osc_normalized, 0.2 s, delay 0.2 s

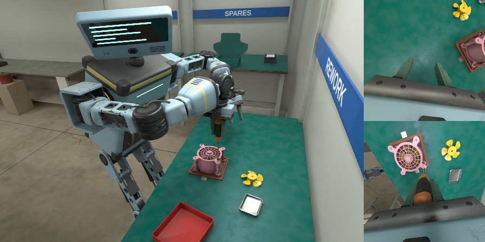R 472 29 232, 2 -7 -100, 98 20 0, 29. L 418 340 126, 43 -22 -87, -46 -89 0, 55. Base. Camera 853 -707 751, -53 69 -49, 81 58 -6

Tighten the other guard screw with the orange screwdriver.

[0.005, 0.000, 0.000, -0.002, 0.009, 0.690, 1.00, 0.000, 0.000, 0.000, 0.000, 0.000, 0.000, -0.01, 0.000, 0.000, 0.000]
